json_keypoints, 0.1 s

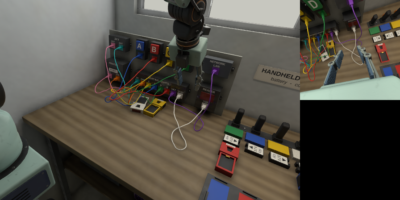R 564 -221 1044, 50 1 -87, 2 -100 0, 55. Base. Camera -10 -394 1307, 75 42 -52, 53 -84 8
{"arm": {"points": [504.8, -221.9, 1148.6, 563.5, -183.5, 1044.2, 565.1, -258.7, 1044.5]}, "base": [0.0, 0.0, 0.000]}

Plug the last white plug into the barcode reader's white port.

{"arm": {"points": [482.6, -231.9, 1173.6, 536.2, -188.0, 1067.0, 538.7, -272.0, 1066.8]}, "base": [0.2, 0.0, 0.000]}
